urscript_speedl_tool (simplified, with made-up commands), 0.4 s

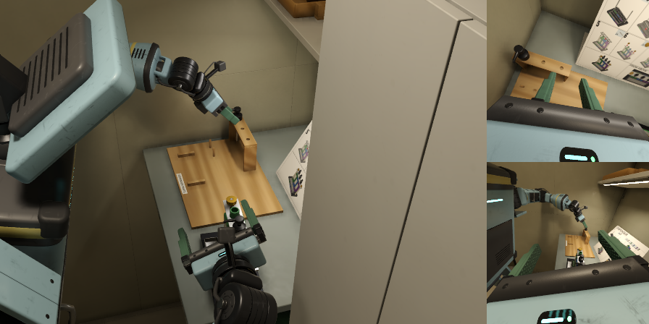R -36 671 708, -25 7 96, 90 -34 26, 110. L -18 859 1356, 60 76 25, 38 0 -92, 45. Base. Camera 1081, 1 60 80, 100 -2 0

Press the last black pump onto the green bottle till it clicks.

right: speedl(in_tool([0.000, 0.000, 0.000, 0.00, 0.00, 0.00]), a=5)
right: rq_move(0)
left: speedl(in_tool([0.027, -0.220, 0.101, 0.03, 0.01, -0.03]), a=5)
left: rq_move(150)
set_base([0.000, 0.000, 0.000])
